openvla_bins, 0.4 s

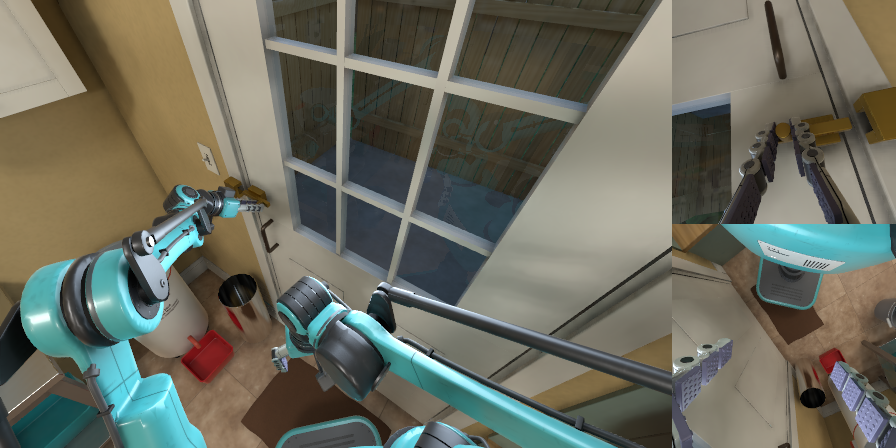R -46 295 607, 0 68 73, -98 13 -12, 116. L -260 -59 911, 43 -2 90, -83 -41 38, 17. Camera 1791, 0 -68 -73

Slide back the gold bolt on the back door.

128 128 128 128 128 128 255 134 132 125 129 128 128 0
